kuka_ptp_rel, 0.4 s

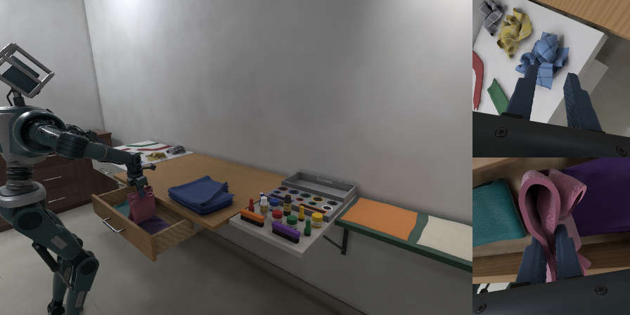R joints 56 89 -83 115 -97 52 25, 356 -391 877, 18 18 -97, 1 -98 -18, 11. L joints 108 84 -132 135 19 -40 -171, 452 282 1002, 79 -18 -58, -61 -29 -74, 29. Torso joints 441. Base. Camera -163 -1512 1403, 71 64 -29, 67 -74 -1

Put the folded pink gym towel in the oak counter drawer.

R: PTP_REL {A1 -2.12, A2 -0.18, A3 -1.37, A4 -6.21, A5 6.04, A6 -4.22, A7 -8.90}
R: GRIP(6.8)
